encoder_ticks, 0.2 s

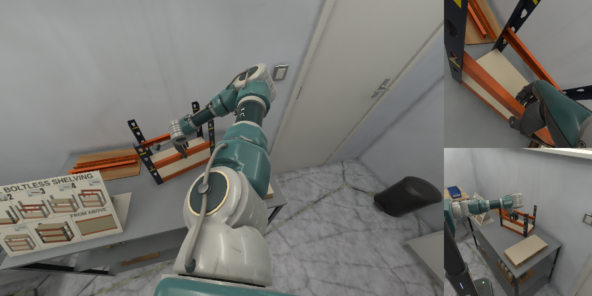R joints 60 104 -95 108 51 -49 73, 311 -560 149, -20 5 -98, 65 -74 -17, 30, tips 15 24 124, 21 69 125, 4 69 125, -12 70 122, -28 73 109. Torso joints 815. Base. Head -84 47. Camera 59 -86 735, 7 -67 -74, -99 -10 0
2736,3227,966,3275,2627,1492,2879,30,15,24,124,21,69,125,4,69,125,-12,70,122,-28,73,109,815,0,0,2048,1093,2584

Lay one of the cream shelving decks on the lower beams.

2744,3253,1007,3292,2669,1459,2832,25,15,28,124,21,67,125,4,67,125,-12,68,122,-28,70,109,815,0,0,2048,1093,2584
